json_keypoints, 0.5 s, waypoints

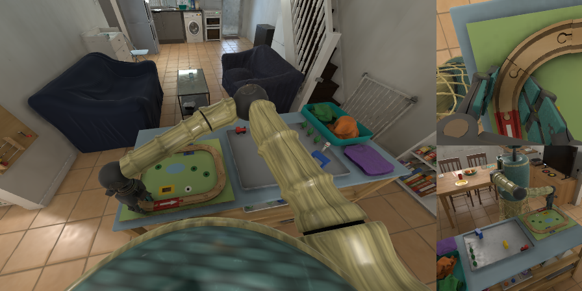R 337 346 35, -1 1 -100, 99 -16 -1, 43. Base. Camera 129 7 659, 68 6 -73, 9 -100 0
{"arm": {"points": [337.8, 344.4, 154.9, 306.0, 350.9, 35.2, 368.0, 340.8, 34.7]}, "base": [0.0, 0.0, 0.000]}

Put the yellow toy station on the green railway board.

{"arm": {"points": [337.9, 344.6, 153.8, 299.5, 352.0, 34.1, 374.6, 339.8, 33.5]}, "base": [0.1, 0.0, 0.000]}
